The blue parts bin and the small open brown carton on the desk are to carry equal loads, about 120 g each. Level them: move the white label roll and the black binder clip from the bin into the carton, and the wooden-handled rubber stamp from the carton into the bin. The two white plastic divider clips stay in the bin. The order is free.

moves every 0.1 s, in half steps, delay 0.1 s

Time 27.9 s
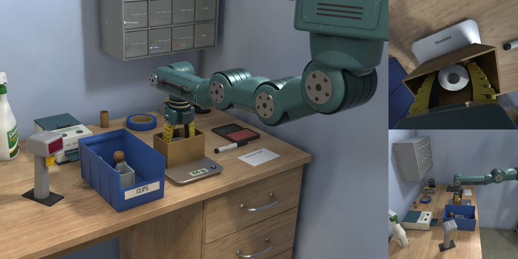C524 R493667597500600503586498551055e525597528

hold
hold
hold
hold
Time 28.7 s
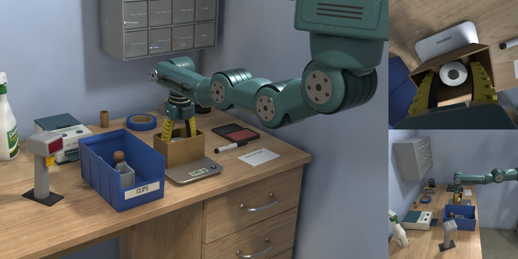C524 R493661597500600504586498551069e526596528

R485428469498496498500
R472448439498496498500
R465476416498496498500
R458492407498496498500
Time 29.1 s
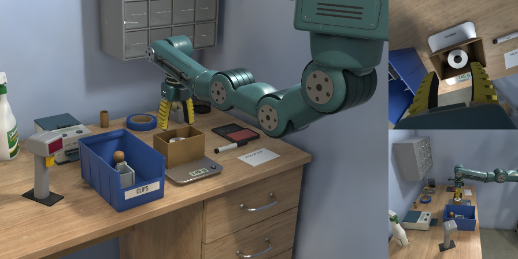C524 R489645588500600504584498554069e525599520

R456500405496496499500
R456502405496496499500
R456502405498496498500
R456502403498496498489
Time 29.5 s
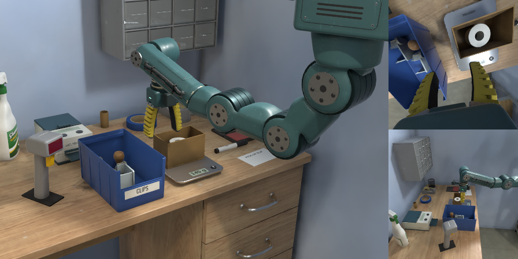C524 R480645568500600503582498557069e524606507

R456502403
R459506409498496498500
R467528427
R477556452
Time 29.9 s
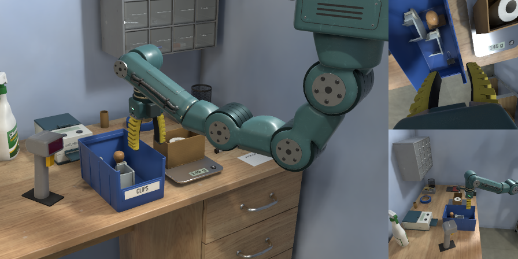C524 R471646548501600502581498559058e523611497

R490576476
R498578492
R500568500
R498550502
